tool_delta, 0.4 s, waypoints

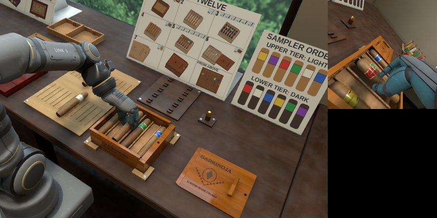R -51 600 534, 10 99 -8, 84 -12 -53, 10, tips 12 25 105, 12 56 105, 6 38 53. Base. Camera 656, 6 71 71, 100 -8 0

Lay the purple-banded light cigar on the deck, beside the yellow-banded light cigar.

R500500500500500501505t500496500i500503500m500500500 B500500500
